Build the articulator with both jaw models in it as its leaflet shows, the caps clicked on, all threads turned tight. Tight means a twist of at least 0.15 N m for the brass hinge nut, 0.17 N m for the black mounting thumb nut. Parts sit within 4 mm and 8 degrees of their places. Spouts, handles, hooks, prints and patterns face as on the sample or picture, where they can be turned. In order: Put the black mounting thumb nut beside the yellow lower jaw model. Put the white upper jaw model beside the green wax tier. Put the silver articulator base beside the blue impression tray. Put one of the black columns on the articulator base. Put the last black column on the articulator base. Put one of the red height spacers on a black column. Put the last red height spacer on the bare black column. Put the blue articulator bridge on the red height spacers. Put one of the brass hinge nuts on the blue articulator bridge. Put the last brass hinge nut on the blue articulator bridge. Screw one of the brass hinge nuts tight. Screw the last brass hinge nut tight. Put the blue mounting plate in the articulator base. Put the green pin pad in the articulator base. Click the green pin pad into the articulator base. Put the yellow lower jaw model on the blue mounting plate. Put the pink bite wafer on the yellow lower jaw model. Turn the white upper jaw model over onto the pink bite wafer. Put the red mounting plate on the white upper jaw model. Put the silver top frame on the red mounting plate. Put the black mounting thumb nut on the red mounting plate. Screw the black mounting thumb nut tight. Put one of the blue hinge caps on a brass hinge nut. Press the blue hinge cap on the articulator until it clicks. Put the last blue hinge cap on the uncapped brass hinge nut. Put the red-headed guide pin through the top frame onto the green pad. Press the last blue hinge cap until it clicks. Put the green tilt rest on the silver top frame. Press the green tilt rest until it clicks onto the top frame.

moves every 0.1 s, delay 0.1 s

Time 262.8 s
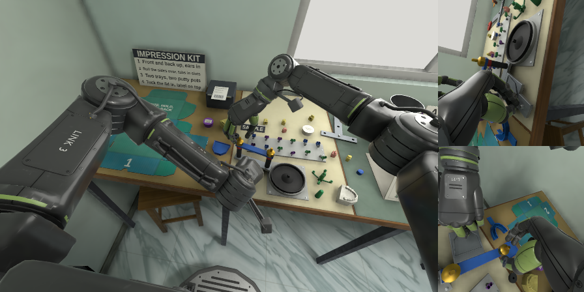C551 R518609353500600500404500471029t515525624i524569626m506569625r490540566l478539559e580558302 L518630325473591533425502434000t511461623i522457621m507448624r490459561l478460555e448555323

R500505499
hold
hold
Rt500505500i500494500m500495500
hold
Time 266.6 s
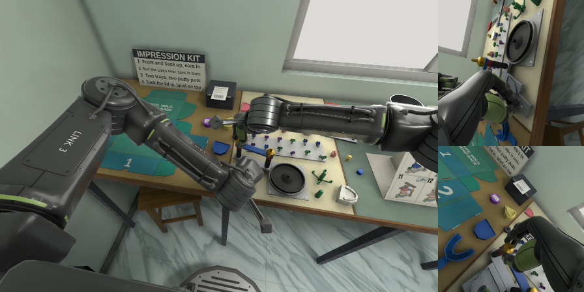C551 R518612353501600500503500600017t515530624i524563625m506562624r490542557l478542551e585551301 L518630326473591533425502434000t511461623i522457621m507448624r490459561l478460555e448555323

R498499500500555499500t503511498i499494499m500497499l501500500e453508514
R498499500500544499500t503512497
R499499500500529499500t503511497r499501499l500500499
R499499500500520500500t503509498i499496499
R499499500500518500500t503506499i500497499m500499500
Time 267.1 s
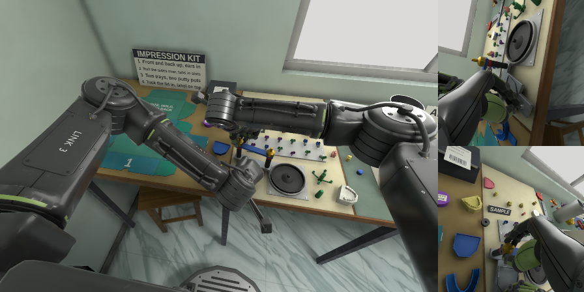C551 R518612353500600500572500569017t514530624i524562626m506562624r490543556l478542551e568555305 L518630326473591533425502434000t511461622i522457621m507448624r490459561l478460555e448556323

R499499500499519500500t503505499i500498499e483498502
R499499501499518500500t503504499r500499501l501500501
R499499501500511500500t501502500i499499500m500499500
R500499500500501500500t500499500i499500500m500500499r500501500l500500499
R500499500499480500500t500498500i500503500m500503500r500501499l500500499e516492499
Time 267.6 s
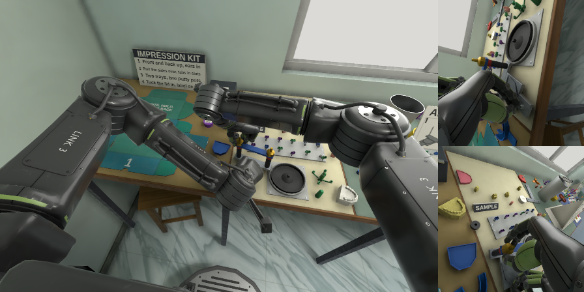C551 R518612353500600500588500547019t514529625i524563626m506563625r490542557l478542552e562555306 L518630326473591533425502434000t511461622i522457621m507448624r490459561l478460555e448555323

R500500500499458501500t500497500i500504500m500504500
R501500499500447501500i500503500m500503500e547488492
R501500498500444500500
R500499499500444500500i500501500r500498503l501498503e547493485
R500500499500445501500t501500500r500499503l501498505
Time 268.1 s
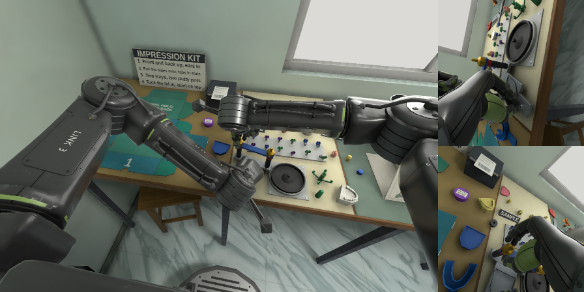C551 R517612353501600499534500594025t514526625i523567626m506566625r490543556l478542551e579550303 L518630325473591533425502434000t511461622i522457621m507448624r490459561l478460555e448555323

R500499499500449501500r500498506l500499504e534494485
R501499499500455501500m500501501r500499503l501498503e524490489
R500499500499459501500r500500502l501499504
R500499501500463501500r500500502l501499504
R500499501500466501500l500501503
